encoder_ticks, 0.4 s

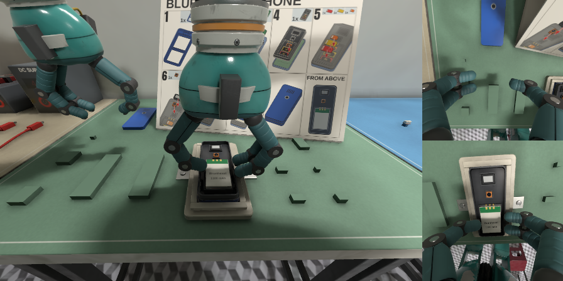R joints 104 26 -90 105 -90 73 -8, 343 58 33, 0 1 -100, 30 -95 -1, 36, tips 0 -27 130, 12 26 131, -12 26 131. L joints 104 88 -102 134 -100 64 -3, 382 281 76, 19 3 -98, 29 -96 3, 52, tips 0 35 132, 12 -34 133, -12 -34 133. Torso joints 470. Base. Head 17 34. Camera 192 25 188, 79 24 -56, 29 -96 0
3232,2341,1028,3239,1029,2878,1961,36,0,-27,130,12,26,131,-12,26,131,3235,3048,884,3567,906,2781,2008,52,0,35,132,12,-34,133,-12,-34,133,470,0,0,2048,2238,2439

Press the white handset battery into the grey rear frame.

3222,2384,1023,3266,1022,2874,1944,36,0,-27,130,12,26,131,-12,26,131,3235,3049,883,3567,906,2780,2007,53,0,36,132,12,-34,133,-12,-34,133,470,0,0,2048,2237,2439
